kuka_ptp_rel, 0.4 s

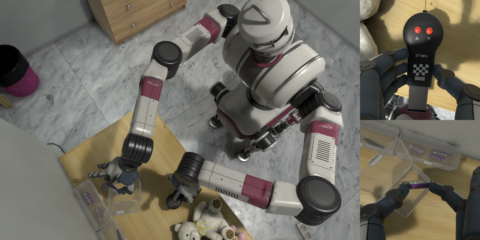R joints 139 -5 83 42 80 72 -61, 894 26 148, 54 -1 -84, 29 -94 20, 29, tips 0 -26 145, 23 84 143, 0 21 147, -23 84 143. L joints 146 33 71 95 97 79 -13, 716 163 71, 16 5 -99, 29 -96 0, 33, tips 0 26 145, 23 -24 147, 0 -24 147, -23 -24 147. Torso joints 23. Camera 781 244 973, -23 -31 -92, -81 59 0

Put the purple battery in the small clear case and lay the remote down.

R: PTP_REL {A1 -2.74, A2 -1.17, A3 -2.40, A4 -1.25, A5 -2.26, A6 -3.12, A7 -2.81}
R: GRIP(14.5)
L: PTP_REL {A1 -3.08, A2 -0.18, A3 -2.24, A4 0.86, A5 -3.43, A6 -3.37, A7 1.68}
L: GRIP(17.6)
